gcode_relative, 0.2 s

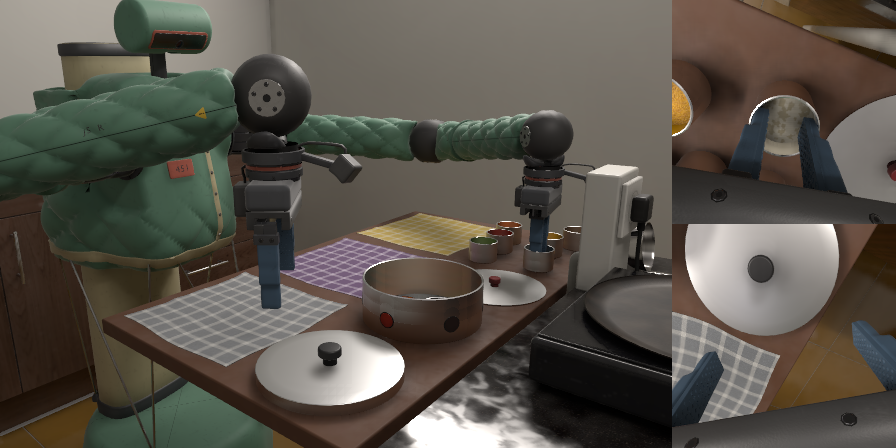R 789 -471 913, 0 0 -100, 50 -87 0, 110. L 954 87 821, 0 1 -100, 0 -100 -1, 27. Base. Camera 1189 -959 1146, -53 81 -26, 84 54 -2

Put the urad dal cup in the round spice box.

T2 G91 G1 X0.1 Y0.7 Z14.1 A0.0 B0.0 C0.0 S32.8
